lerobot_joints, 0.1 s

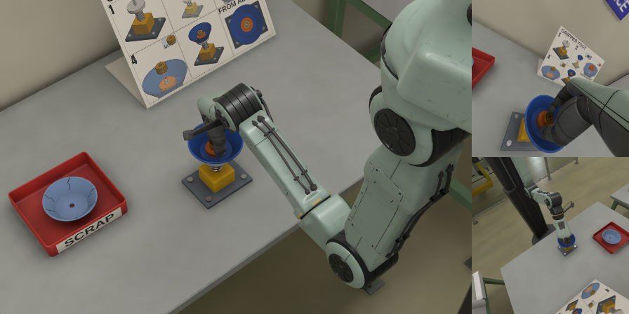R joints 15 2 110 -14 -77 21, 556 -154 146, -1 0 -100, 80 -60 -1, 19, tips 19 30 148, 20 83 150, 8 52 83, -13 48 73. Torso joints 828. Base. Camera -127 683 1442, 37 -50 -78, -81 -59 -1
{"j1.pos": 14.5, "j2.pos": 1.6, "j3.pos": 109.8, "j4.pos": -13.7, "j5.pos": -77.3, "j6.pos": 21.0, "grip.pos": 16, "thumb_x.pos": 19.0, "thumb_y.pos": 30.1, "thumb_z.pos": 148.5, "index_x.pos": 19.8, "index_y.pos": 83.3, "index_z.pos": 150.1, "middle_x.pos": 8.2, "middle_y.pos": 52.3, "middle_z.pos": 82.6, "ring_x.pos": -13.3, "ring_y.pos": 48.5, "ring_z.pos": 72.9, "t1.pos": 828.4, "forward.pos": 0.0, "left.pos": 0.0, "turn_left.pos": 0.0}

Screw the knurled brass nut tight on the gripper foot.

{"j1.pos": 19.8, "j2.pos": 1.2, "j3.pos": 110.1, "j4.pos": -0.9, "j5.pos": -74.5, "j6.pos": 1.5, "grip.pos": 16, "thumb_x.pos": 18.7, "thumb_y.pos": 30.1, "thumb_z.pos": 148.5, "index_x.pos": 19.4, "index_y.pos": 83.0, "index_z.pos": 150.0, "middle_x.pos": 8.2, "middle_y.pos": 50.9, "middle_z.pos": 86.9, "ring_x.pos": -13.3, "ring_y.pos": 48.1, "ring_z.pos": 78.9, "t1.pos": 828.4, "forward.pos": -0.1, "left.pos": 0.0, "turn_left.pos": 0.0}
